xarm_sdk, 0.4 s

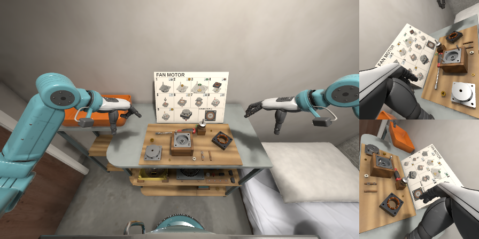R 457 -324 218, 0 0 -100, 76 65 0, 96, tips 15 -12 123, 21 106 124, 4 106 125. L 455 206 218, 0 0 -100, -77 64 0, 72, tips 15 12 123, 16 -105 124, 6 -45 80. Base. Head 0 47. Camera 143 0 575, 68 0 -73, 0 -100 0
right.set_servo_cartesian([456.9, -323.6, 218.2, -179.9, 0.1, 130.2])
right.set_gripper_position(850)
right.move_thumb(15.0, -12.0, 123.1)
right.move_index(21.2, 105.6, 124.2)
right.move_middle(4.1, 106.3, 125.3)
left.set_servo_cartesian([455.5, 206.1, 217.8, -180.0, -0.1, -130.0])
left.set_gripper_position(636)
left.move_thumb(15.2, 12.2, 123.0)
left.move_index(15.9, -104.5, 124.2)
left.move_middle(6.0, -44.8, 80.3)
base.move(0.0, 0.0, 0.0)
head.move(0.0, 47.1)

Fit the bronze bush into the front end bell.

right.set_servo_cartesian([457.0, -323.7, 218.0, -179.9, 0.1, 130.2])
left.set_servo_cartesian([457.5, 204.1, 213.8, -180.0, -0.1, -130.2])
left.set_gripper_position(560)
left.move_thumb(15.2, 4.7, 124.0)
left.move_index(14.7, -97.4, 124.8)
left.move_middle(5.9, -43.4, 74.9)
base.move(-0.1, -0.2, 0.0)
head.move(0.1, 47.2)
